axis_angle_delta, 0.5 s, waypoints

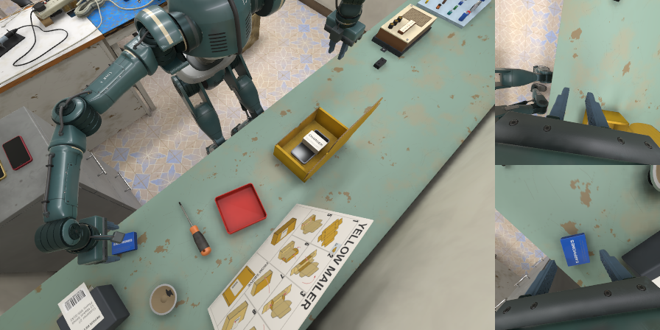R 382 -688 872, 0 1 -100, 89 -45 0, 81. L 384 249 1001, 1 14 -99, 100 0 1, 32. Base. Camera 693 -423 1576, -31 25 -92, 66 75 -2

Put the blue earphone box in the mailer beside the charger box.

right position: -0.8 -0.2 -5.8; rotation: -0.65 -0.57 -0.50 0.9
left position: 0.0 0.0 0.0
base: 0.0 0.0 0.0
